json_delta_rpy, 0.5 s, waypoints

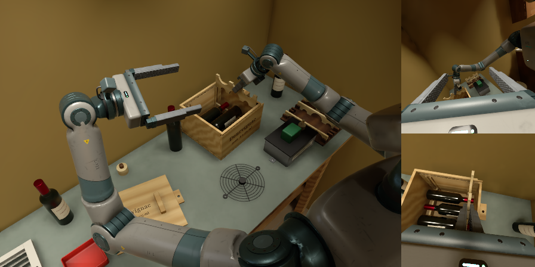R 794 -144 197, 50 17 -85, 32 -95 0, 8. L 512 209 528, 3 -99 -14, -96 1 -27, 128. Base. Camera -34 425 989, 61 -29 -73, -45 -90 -2

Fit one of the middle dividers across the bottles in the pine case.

{"right": {"position": {"x": -0.3, "y": -1.4, "z": -51.1}, "grip": 0.00}, "left": {"position": {"x": -0.1, "y": 0.0, "z": 0.1}}}
